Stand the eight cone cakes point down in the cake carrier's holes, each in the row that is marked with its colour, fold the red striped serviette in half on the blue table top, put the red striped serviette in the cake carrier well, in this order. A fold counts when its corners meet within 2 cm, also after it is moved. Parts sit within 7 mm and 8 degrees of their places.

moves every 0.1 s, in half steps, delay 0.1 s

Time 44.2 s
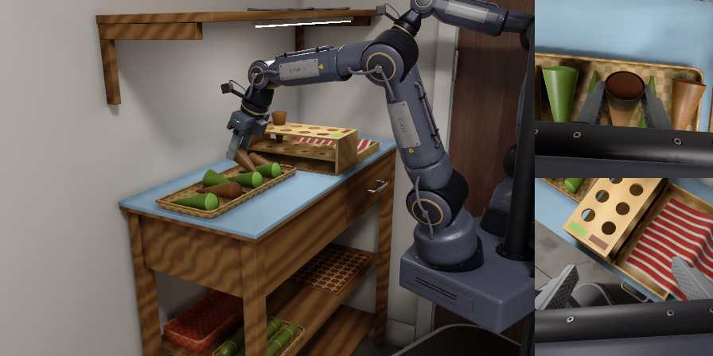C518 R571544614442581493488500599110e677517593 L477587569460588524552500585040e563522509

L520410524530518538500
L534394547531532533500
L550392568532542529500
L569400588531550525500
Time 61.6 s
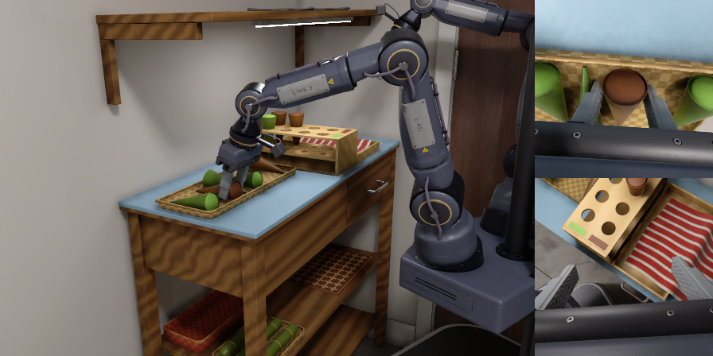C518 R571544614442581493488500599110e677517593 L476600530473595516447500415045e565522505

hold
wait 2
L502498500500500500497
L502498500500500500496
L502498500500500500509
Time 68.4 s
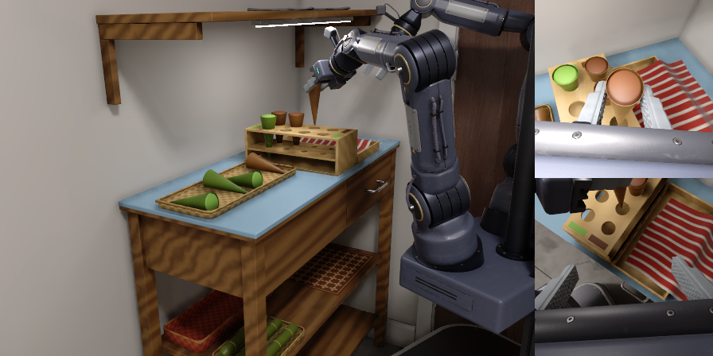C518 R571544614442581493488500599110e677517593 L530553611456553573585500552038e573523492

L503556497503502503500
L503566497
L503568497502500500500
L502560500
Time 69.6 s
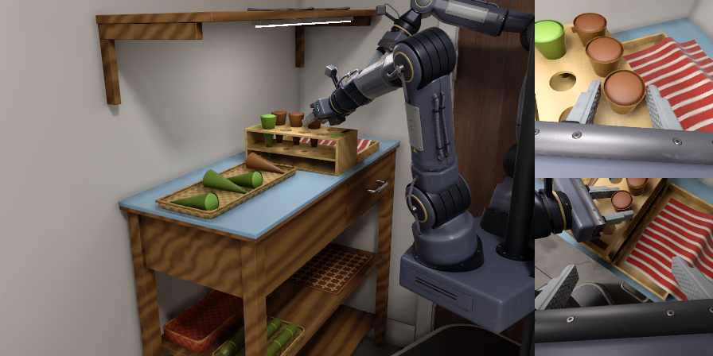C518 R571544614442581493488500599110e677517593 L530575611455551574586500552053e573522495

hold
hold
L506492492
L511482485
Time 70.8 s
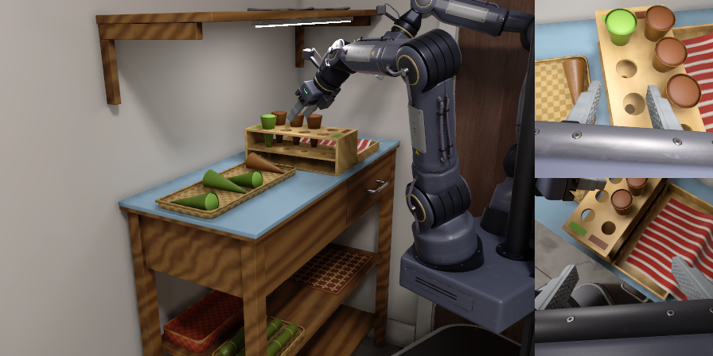C518 R571544614442581493488500599110e677517593 L515570594454575548570498571053e574523491

L388552474472488447500
L400550480475494442500
L422546486478500437500
L451540492481504441500
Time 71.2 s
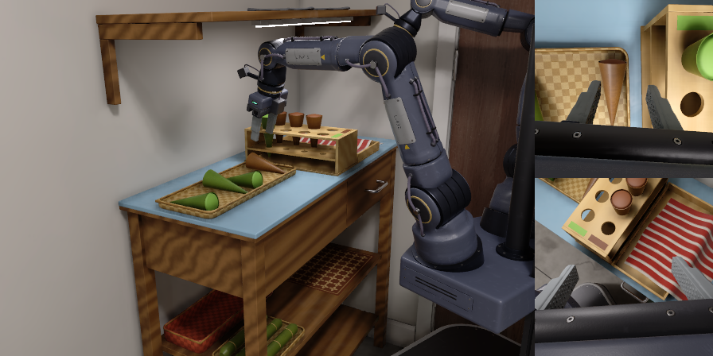C518 R571544614441581493488500599110e677517593 L492581588488595527561486578053e561522518

L474528494486506454500
L491518496492506467500
L501504498498504484500
L502500500
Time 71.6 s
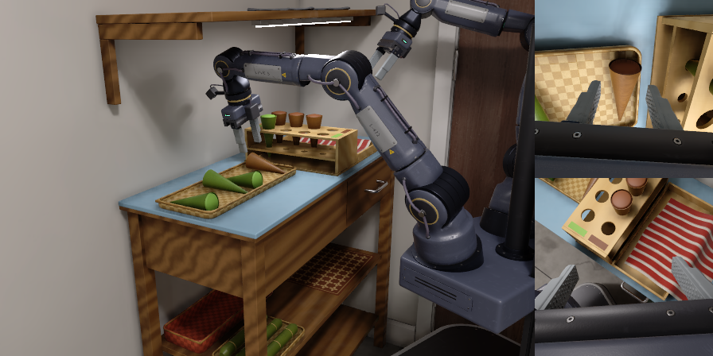C518 R571544614442581493488500599110e677517593 L487587587520596519558473577053e543534536

L502496500500500500500
hold
hold
hold
hold
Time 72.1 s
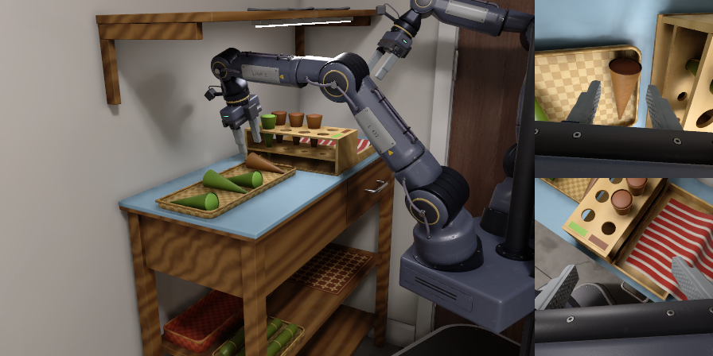C518 R571544614442581493488500599110e677517593 L486587587521596519558473577053e542535537

hold
L502496501
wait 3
L507514502
L510530506
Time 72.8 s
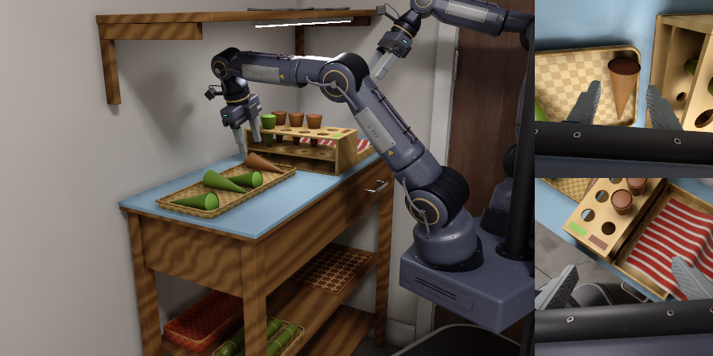C518 R571544614442581493488500599110e677517593 L487587588520596519558473577053e542535537

L510540508
L510544508
L510538508
L507530504498496500500
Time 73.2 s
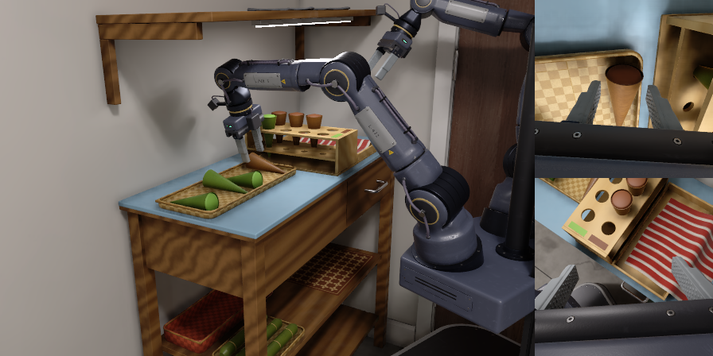C518 R571544614442581493488500599110e677517593 L488595589520596519558473577053e543535536

L501518496497488503500
L495508487493480506500
L493500481485476508500
L494498483482476511500
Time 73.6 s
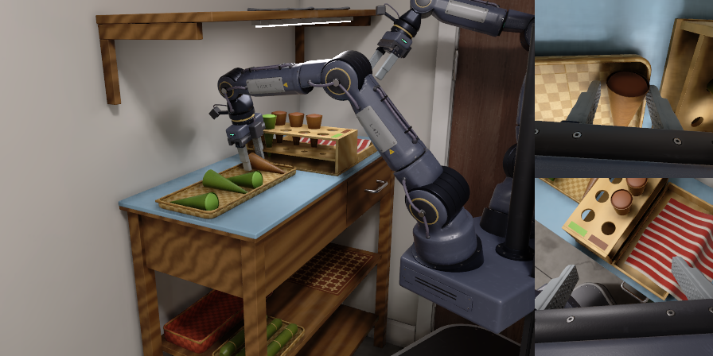C518 R571544614442581493488500599110e677517593 L489600589518597518554475581053e544534536

L495494487478480512500
L496488491478486510500
L499482496482494509500
L502478501487502507500
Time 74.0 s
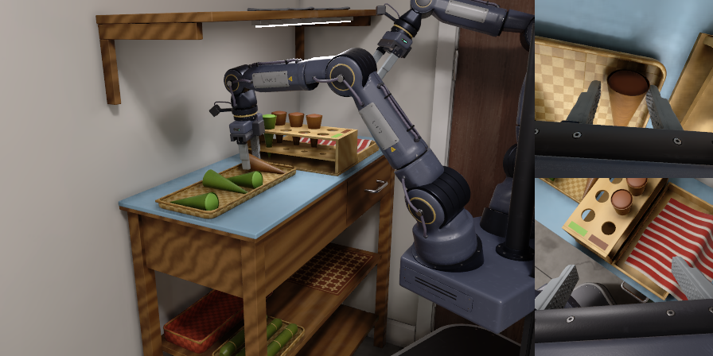C518 R571544614442581493488500599110e677517593 L487599586509599506541491591053e546533539

L502484501493502504500
hold
L502498500
hold
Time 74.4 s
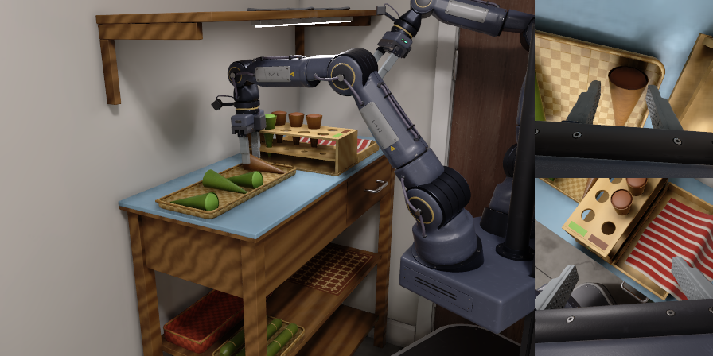C518 R571544614442581493488500599110e677517593 L487596586505600498541500591053e547533541

L502498501500502500497
L503498503500504500500
L503500505500506500500
L505504503
L504510501500502500500
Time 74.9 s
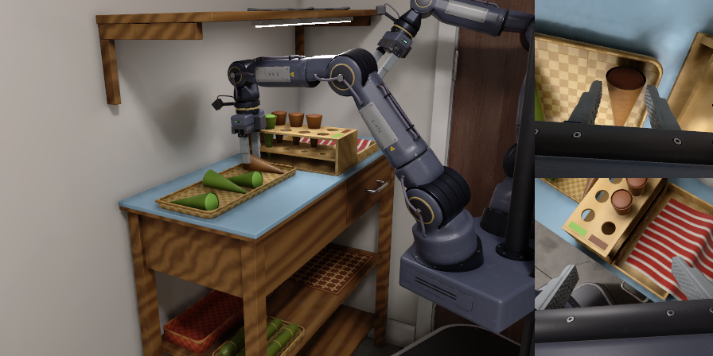C518 R571544614442581493488500599110e677517593 L487596587505600497543500590050e547533542

L502512500
L502514500
L501514498
L503510497500500500497
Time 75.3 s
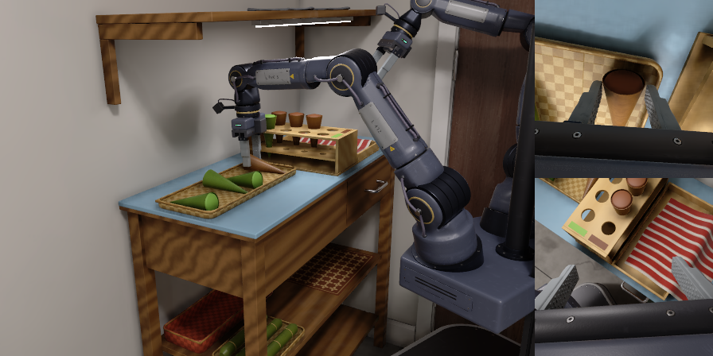C518 R571544614442581493488500599110e677517593 L487599587505600497544500590050e547533542

L502506500
hold
L502500500500500500496
hold
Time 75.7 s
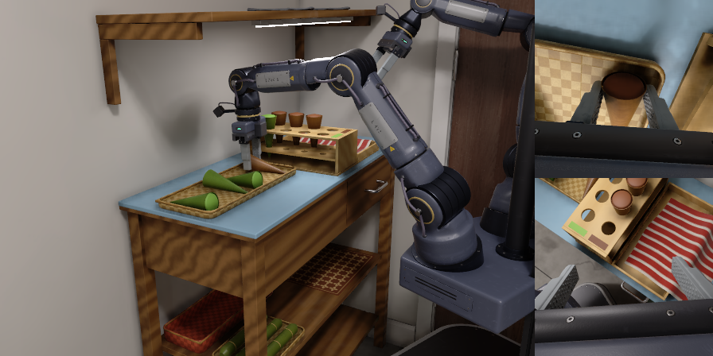C518 R571544614442581493488500599110e677517593 L487601587505600497544500590047e547533542

L501498498500500500497
hold
L502498500
hold
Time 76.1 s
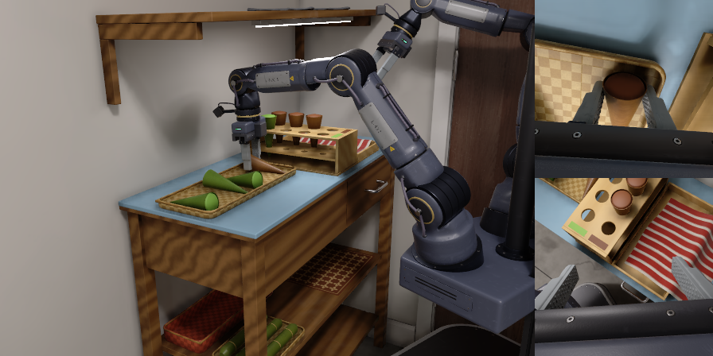C518 R571544614442581493488500599110e677517593 L487601587505600497544500590043e547533542

hold
L502498500500500500497
L502498500500500500496
L502498500500500500509
L502498500500500500497
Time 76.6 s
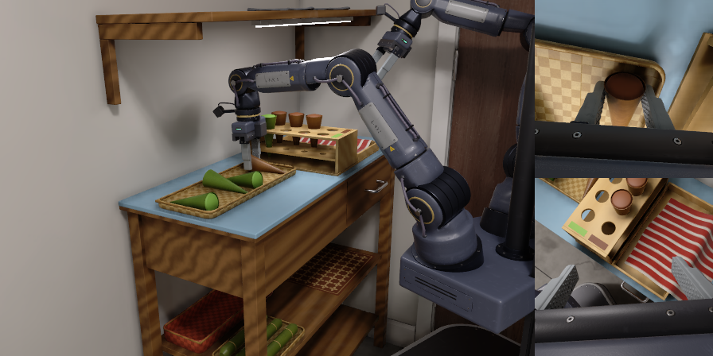C518 R571544614442581493488500599110e677517593 L487601587505600497544500590041e547533542

L502498500500500500496
L502498500500500500509
hold
L502498500500500502509
L501498498500500502497
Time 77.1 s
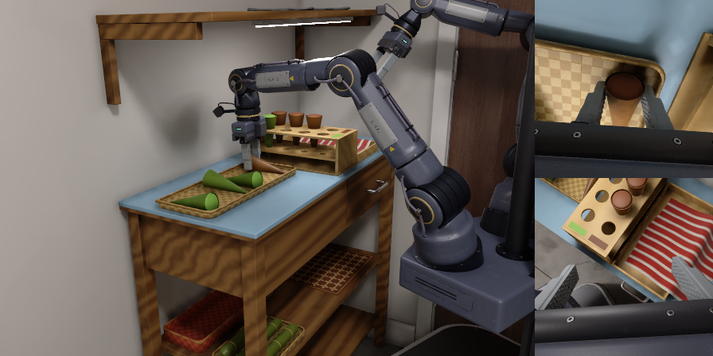C518 R571544614442581493488500599110e677517593 L487601587505600497544500590039e547533542

hold
hold
L502498500500500500509
L502498500500500500497
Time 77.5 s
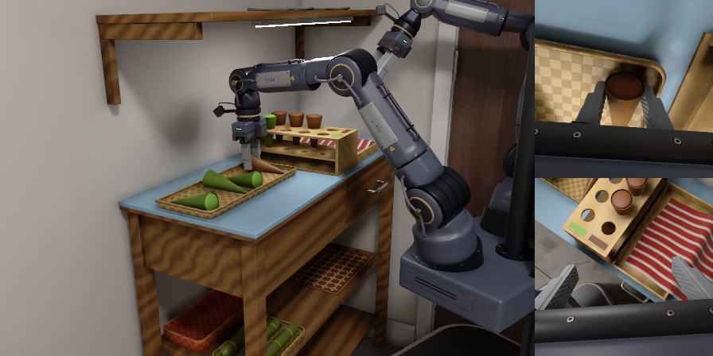C518 R571544614442581493488500599110e677517593 L487601587505600497544500590040e547533542

L502498500500500500496
L502498500500500500509
L502498500500500500509
L502498500500500500497
hold
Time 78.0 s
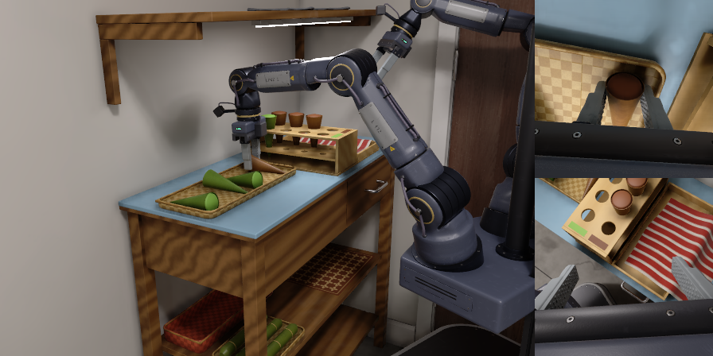C518 R571544614442581493488500599110e677517593 L487601587505600497544500590039e547533542

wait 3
L502498500500500500509
L502498500500500500497
L502498500500500500496
L502498500500500500509
hold
hold
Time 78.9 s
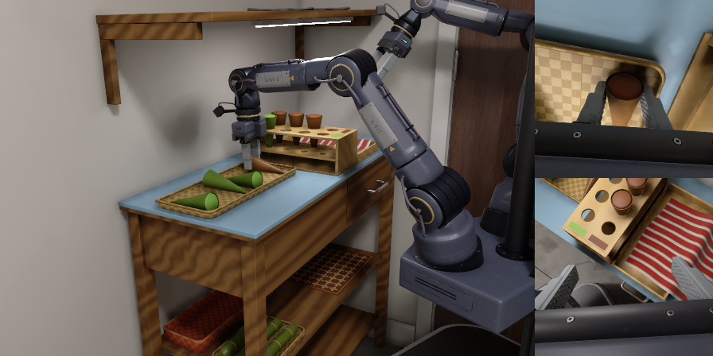C518 R571544614442581493488500599110e677517593 L487601587505600497544500590038e547533542

hold
hold
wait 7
L502492500506500507500
L504482499512500516500
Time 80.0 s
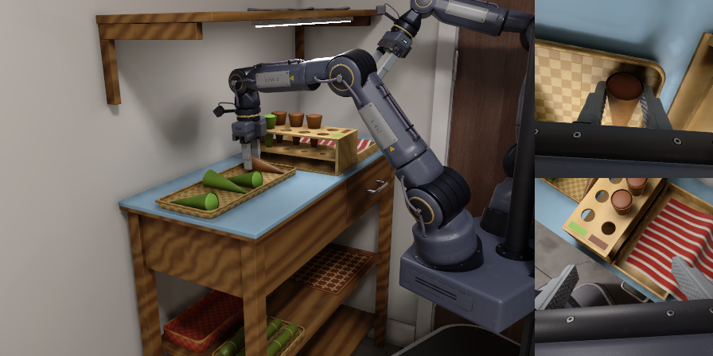C518 R571544614442581493488500599110e677517593 L487601587505600497544500590038e547533542

L506466499521502528500
L506456499530506536500
L506454499538510536500
L506456500541514531500
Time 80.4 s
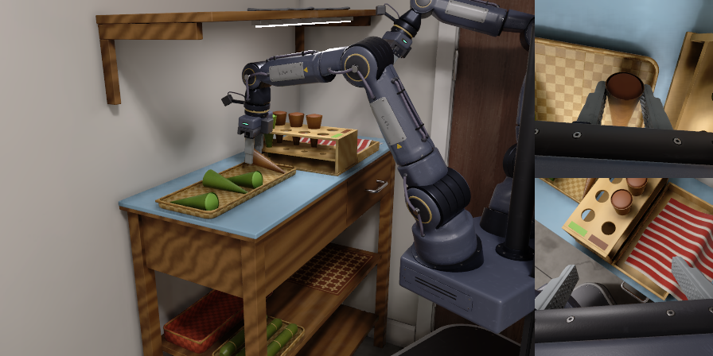C518 R571544614442581493488500599110e677517593 L488595587486598512546495589038e555525530

L504458501542518529500
L505460503544522526500
L507464502543524522500
L508460500538526521500
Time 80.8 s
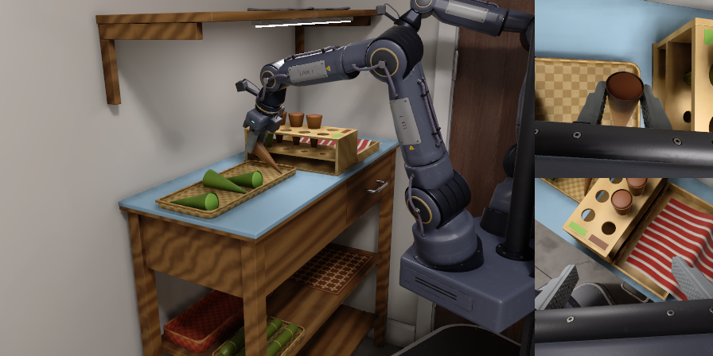C518 R571544614442581493488500599110e677517593 L489586587470584545560480578038e564521511

L512442499531522523500
L521422501521518526500
L542402504514514532500
L564392509509510537500
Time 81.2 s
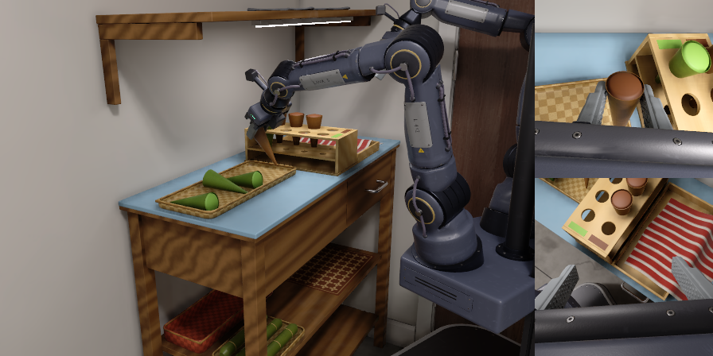C518 R571544614442581493488500599110e677517593 L490577587467568566574475563038e571521500

L590394513510512539500
L608414518511516534500
L624438525513522528500
L632460533514528521500
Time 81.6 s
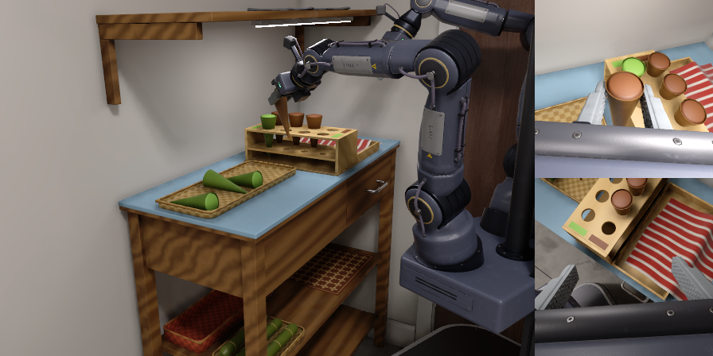C518 R571544614442581493488500599110e677517593 L509554590457550575585493552038e583524485

L631484546514534515500
L619500557515534511500
L591506551514528505500
L557506537509520502500
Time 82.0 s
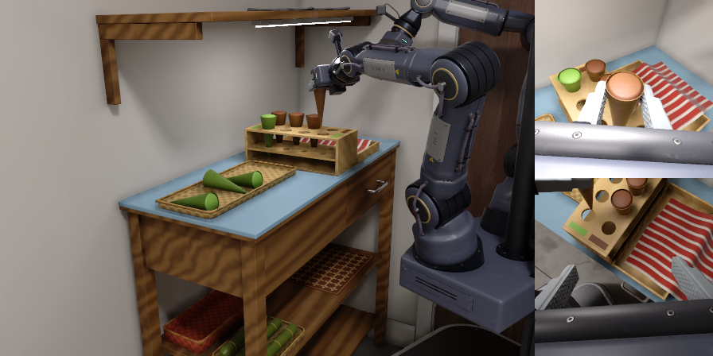C518 R571544614442581493488500599110e677517593 L536549600470536588595500532038e585528477

L528504520504512501500
hold
L502500500
hold
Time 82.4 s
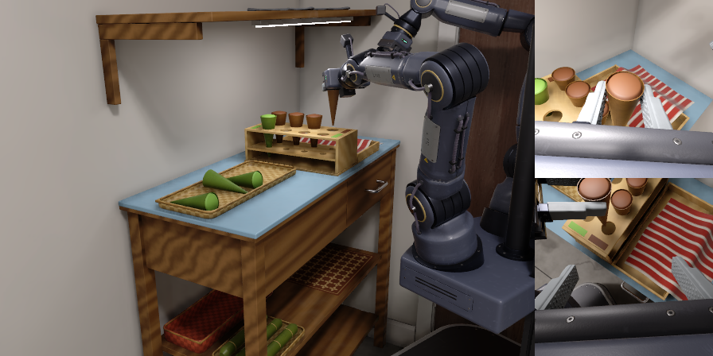C518 R571544614442581493488500599110e677517593 L543550605479532592597500523038e581528477

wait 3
L500500498
hold
hold
L502498500
hold
L502504500502500501500
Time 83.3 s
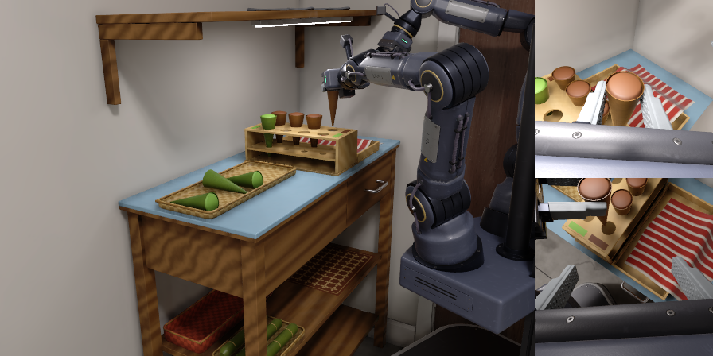C518 R571544614442581493488500599110e677517593 L543551605479532592597500523038e581528477

L501514498504500501500
L501530498506498499500
L503548497508498498500
L501562498508500498500
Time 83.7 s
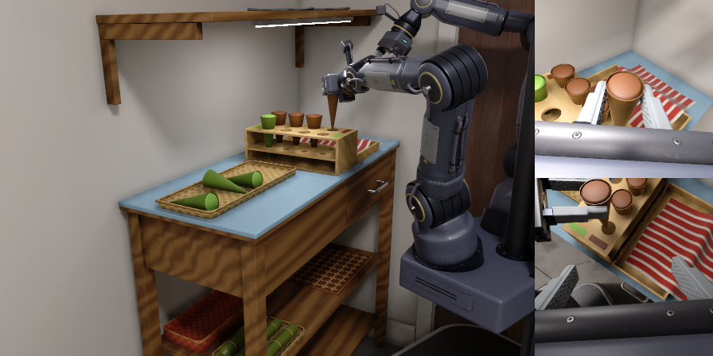C518 R571544614442581493488500599110e677517593 L543554605478530593597499523038e580529476

L501568498
L502566500
L502554500
L502540500500498500515
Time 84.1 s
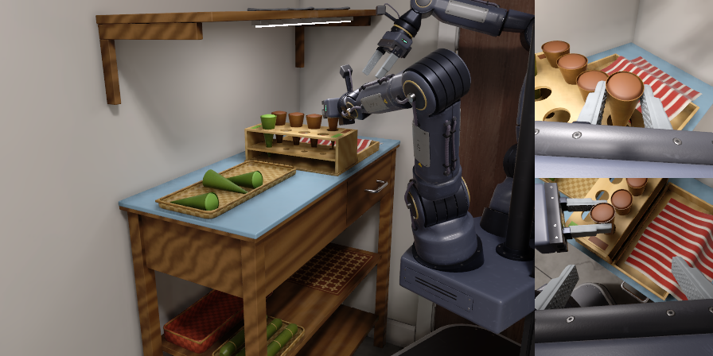C518 R571544614442581493488500599110e677517593 L543568604478527594597498523038e572531476

L502526500
L502512500
hold
L500500498
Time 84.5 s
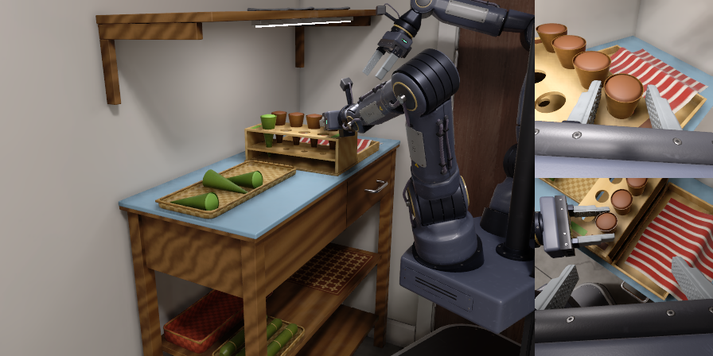C518 R571544614442581493488500599110e677517593 L543575604478527594597498524053e569531477

hold
hold
hold
hold
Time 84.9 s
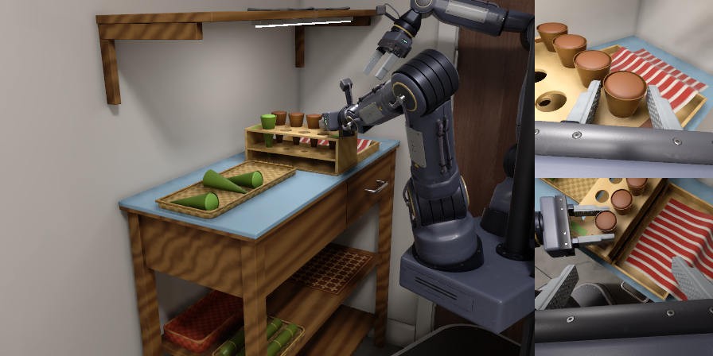C518 R571544614442581493488500599110e677517593 L543575604478527594597498524053e569531477

hold
hold
L504490493
L506480482
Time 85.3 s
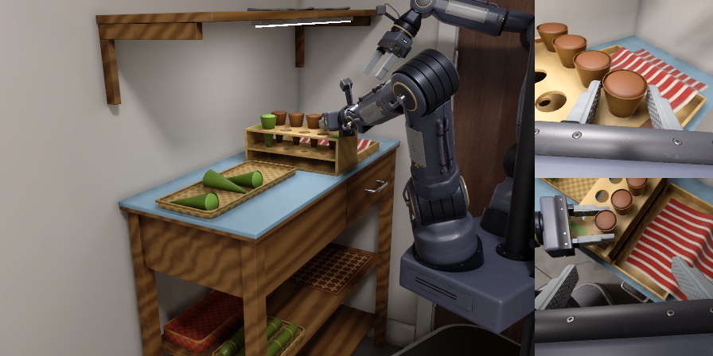C518 R571544614442581493488500599110e677517593 L543575604478527594597498524053e569531477

L508466465
L506452449498498500500
L485456434489488497500
L461474425478478493500e602502481
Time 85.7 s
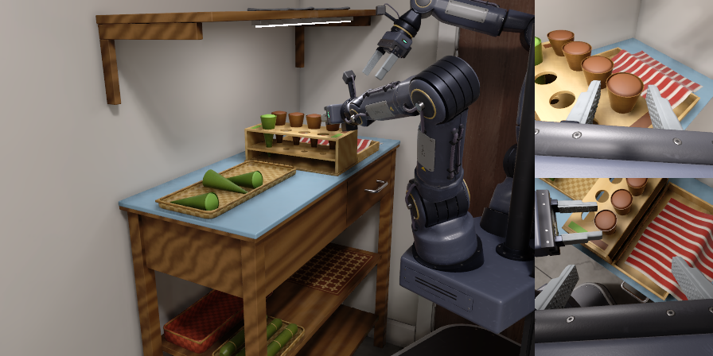C518 R571544614442581493488500599110e677517593 L544568597477527593597498525053e578534469

L425496424468468487500e584486514
L395512425463462483500e553466547
L379522429459462477500
L374528435458464473500
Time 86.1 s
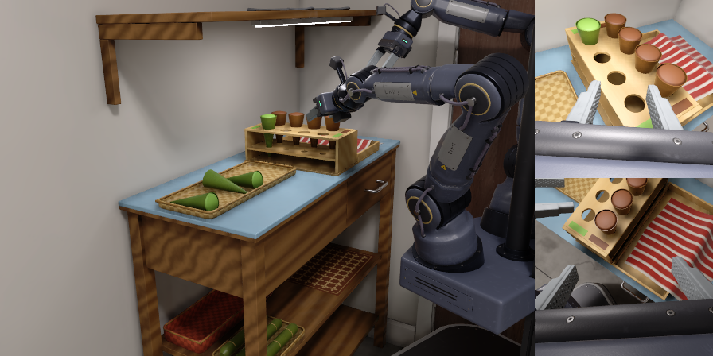C518 R571544614442581493488500599110e677517593 L529566581462549578589497545053e596531471

L370532440460464471500
L372532443462466470500
L375534445461466468500
L375536447461468467500
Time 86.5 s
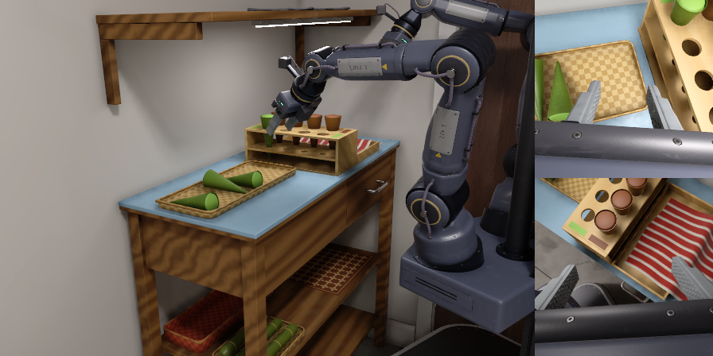C518 R571544614441581493488500599110e677517593 L502572568459577549574497568053e586522489

L380538450462472462500
L387538452461474458500
L409538459465482459500
L430536466469488458500
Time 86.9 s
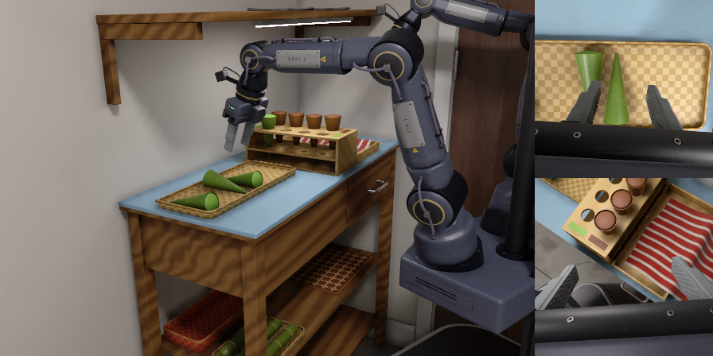C518 R571544614441581493488500599110e677517593 L476580557476596516557500582053e559524511

L455528476477494467500
L476518487485500475500
L492506492492500485500
L499502496497500495500
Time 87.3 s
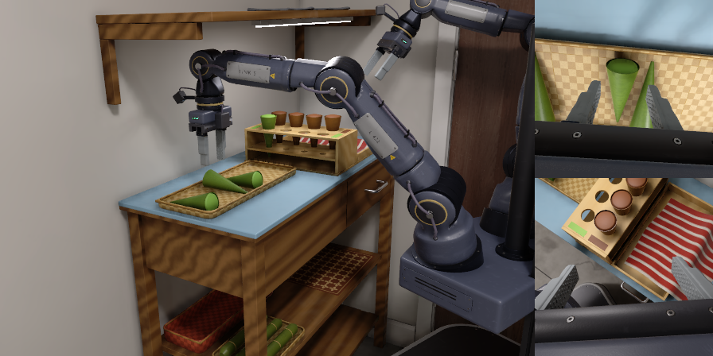C518 R571544614442581493488500599110e677517593 L464587551502600498552500585053e537538526

hold
hold
hold
hold
hold
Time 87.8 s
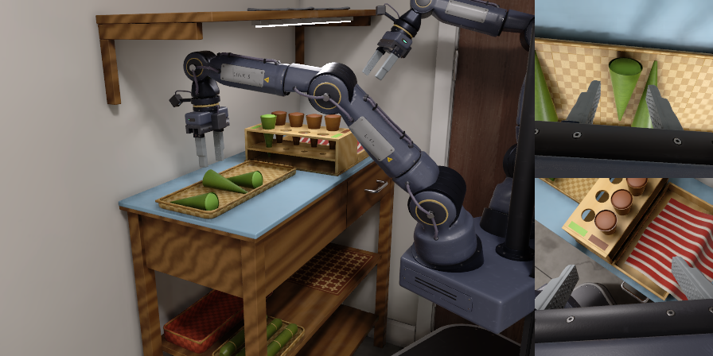C518 R571544614442581493488500599110e677517593 L464588551505600497553500585053e535540528

L504496501
hold
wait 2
L500508500
L500520500
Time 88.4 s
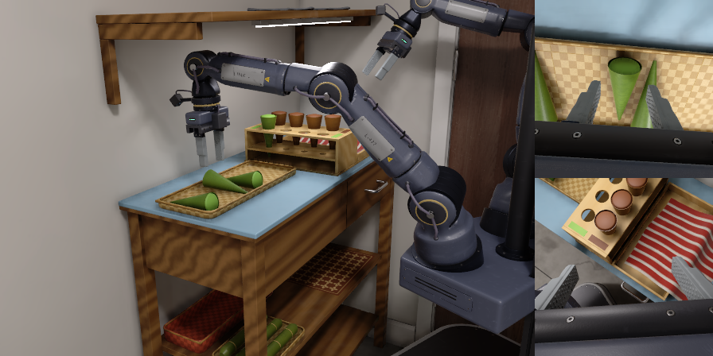C518 R571544614442581493488500599110e677517593 L464587551505600497553500585053e535540528

L502534501500498500500
L504542501
L504542499
L503534497500500500497
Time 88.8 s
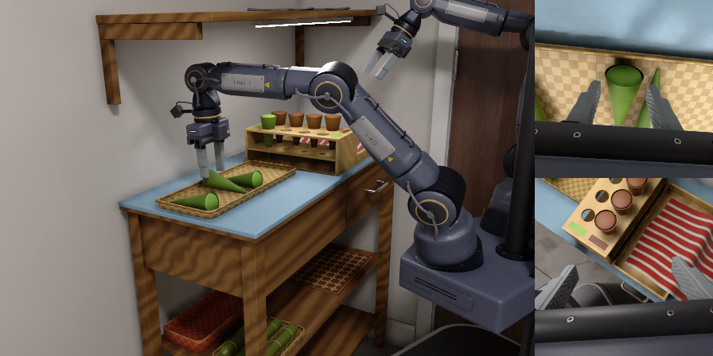C518 R571544614442581493488500599110e677517593 L464596551505600497552500586053e535539527

L504522499500500500496
L504514499
L502506500
hold
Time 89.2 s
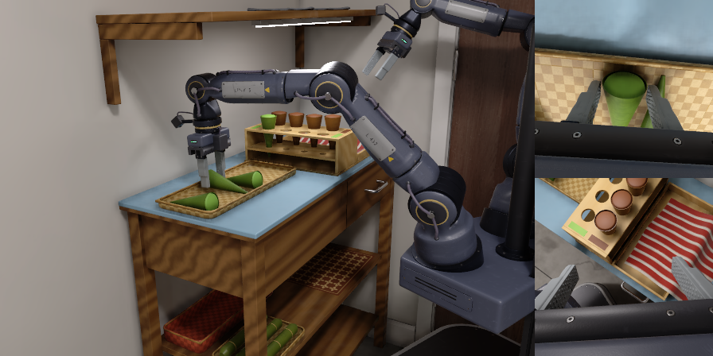C518 R571544614442581493488500599110e677517593 L464601551505600497552500586050e535539526

L502498501500500502497
hold
L502498500500500500497
hold
